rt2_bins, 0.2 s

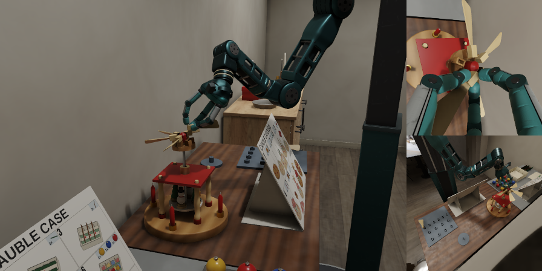R 384 434 321, 50 40 -77, 84 -43 32, 13, tips 0 -15 152, 14 8 152, -12 7 153. Base. Camera -150 1357 612, 45 -84 -29, -88 -47 -1

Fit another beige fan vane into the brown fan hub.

0 127 127 125 132 131 123 255 128 128 128 128 128 128 128 128 128 128 128 128
